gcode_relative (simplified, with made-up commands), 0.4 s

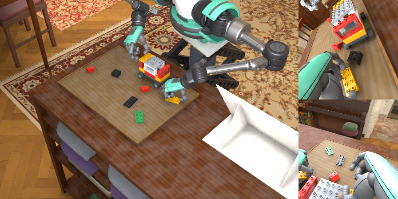R 465 132 951, -6 49 -87, 97 22 6, 23, tips 16 20 106, 16 74 108, 6 43 74, -10 40 66, -21 39 60. L 429 320 836, 1 0 -100, -48 88 0, 35, tips 16 -12 111, 15 -82 112, 7 -44 71, -10 -40 63, -21 -39 57. Base. Camera 1163 1217 1969, -40 -59 -70, -82 57 -1

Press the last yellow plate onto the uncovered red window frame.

T1 G91 G1 X-4.7 Y5.7 Z0.1 A1.1 B-0.2 C0.5 S22.8
T2 G91 G1 X0.1 Y-0.5 Z2.2 A0.0 B0.0 C0.0 S20.6
T2 M100 (thumb) -0.1 -1.7 -0.2
T2 M100 (index) 0.1 1.5 -0.1
T2 M100 (middle) 0.0 -0.1 -3.1
T2 M100 (ring) 0.1 -0.6 -3.2
T2 M100 (little) -0.5 -1.0 -1.4
